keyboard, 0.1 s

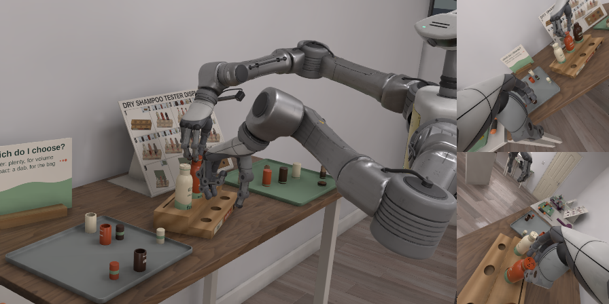R -52 484 1598, -1 100 -1, -44 -2 -90, 26, tips 15 29 134, 27 71 136, 6 70 135, -11 46 60. L 27 445 1186, 0 100 0, 82 0 -57, 57, tips 13 -14 134, 26 -87 135, 7 -87 135, -11 -43 71. Base. Camera 1497, 2 28 96, 100 -7 0

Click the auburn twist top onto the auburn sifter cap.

R> a1 r2 z14 thumb 0 -1 0 index 0 2 0 middle 1 2 0 ring 0 -1 3
